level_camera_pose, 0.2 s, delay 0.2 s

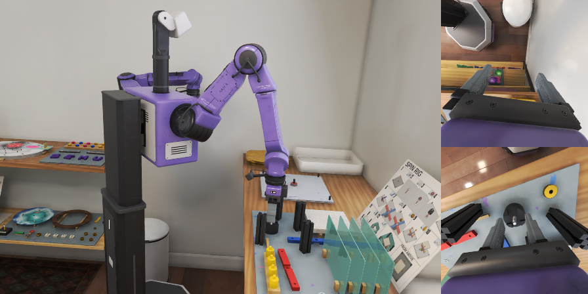R 205 598 1193, 0 100 0, 19 0 98, 44. L -128 433 1941, 0 100 0, 21 0 98, 94. Base. Camera 666, 1 29 96, 100 -5 0
R551650548500600500519500598044 L468608735500600500521500598094 B500500500

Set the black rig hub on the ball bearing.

R551652548500600500520500598068
